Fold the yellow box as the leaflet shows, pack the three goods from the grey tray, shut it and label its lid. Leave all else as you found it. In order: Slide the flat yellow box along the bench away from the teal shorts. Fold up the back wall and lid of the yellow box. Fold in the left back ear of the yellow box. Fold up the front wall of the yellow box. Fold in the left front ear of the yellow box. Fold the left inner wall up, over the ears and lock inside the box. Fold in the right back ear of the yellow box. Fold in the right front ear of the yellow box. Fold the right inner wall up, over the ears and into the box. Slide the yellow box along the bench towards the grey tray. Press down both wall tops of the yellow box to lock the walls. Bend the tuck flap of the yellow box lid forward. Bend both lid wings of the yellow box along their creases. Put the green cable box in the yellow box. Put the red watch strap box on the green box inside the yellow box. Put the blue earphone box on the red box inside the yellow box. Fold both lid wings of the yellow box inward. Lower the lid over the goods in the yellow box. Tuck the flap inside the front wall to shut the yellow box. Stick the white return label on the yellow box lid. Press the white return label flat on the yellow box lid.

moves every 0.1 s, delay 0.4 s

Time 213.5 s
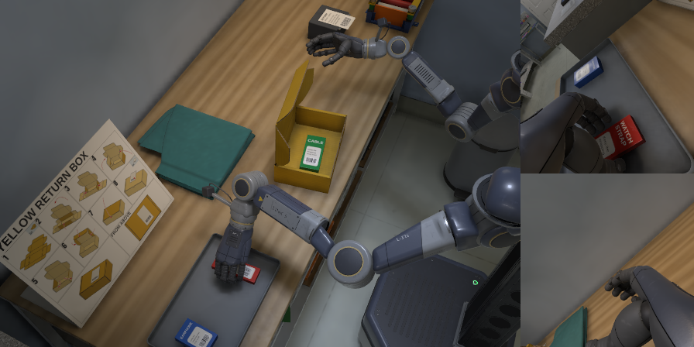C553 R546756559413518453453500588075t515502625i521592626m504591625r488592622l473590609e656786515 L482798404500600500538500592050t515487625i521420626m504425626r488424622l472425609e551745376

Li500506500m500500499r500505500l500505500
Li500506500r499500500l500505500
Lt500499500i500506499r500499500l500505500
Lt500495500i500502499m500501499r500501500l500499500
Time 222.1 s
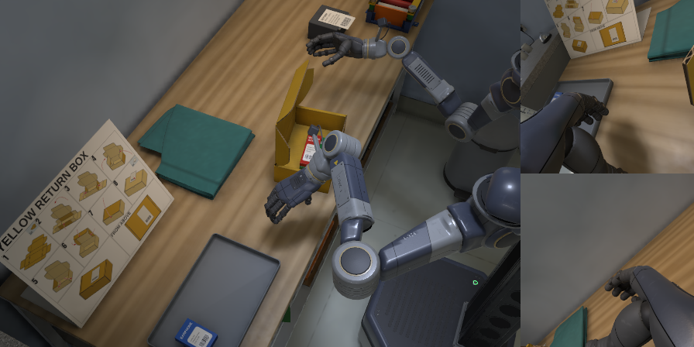C553 R546756559413518453453500588075t515502625i521592626m504591625r488592622l473590609e656786515 L519778434500600500595500532085t515503624i521403625m504404626r487403622l472403606e550729365

L470502458500486501500e506499488
L470501459500485501500e504498492
L470500459500485500500
L470501459499486500500
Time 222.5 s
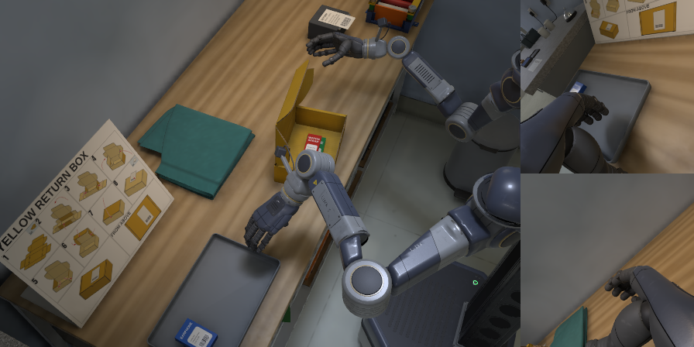C553 R546756559413518453453500588075t515502625i521592626m504591625r488592622l473590609e656785515 L505779415500600500585500552085t515503624i521403625m504404626r487403622l472403606e554730356

L470502459499486501500
L470502459500486501500e498498503
L470504459500488501500e496495505
L471506459500490501500
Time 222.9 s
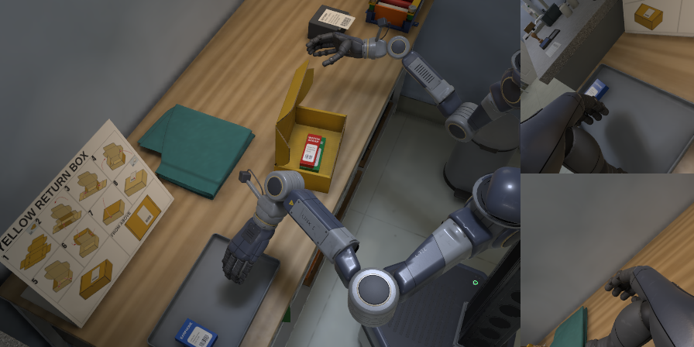C553 R546756559413518453453500588075t515502625i521592626m504591625r488592622l473590609e656786515 L491780397501600500571499570085t515503624i521403625m504404626r487403622l472403606e556729351

L473509459500492500500
L474513460499495500500
L475515463499498501500
L485510476
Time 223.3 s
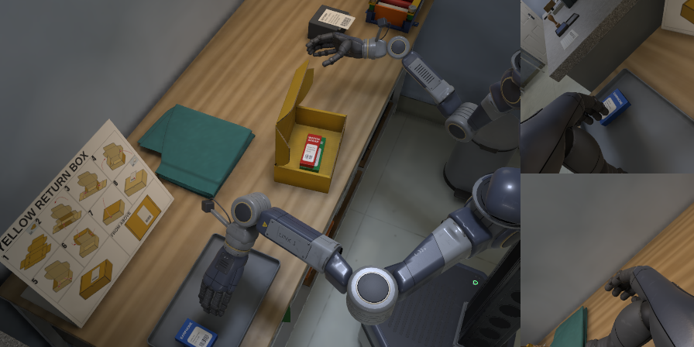C553 R546756558413518453453500588075t515502625i521592626m504591625r488592622l473590609e656786515 L477782378500600500556500583085t515503624i521403625m504404626r487403622l472403606e555728352

L496503492
hold
L502499501
hold
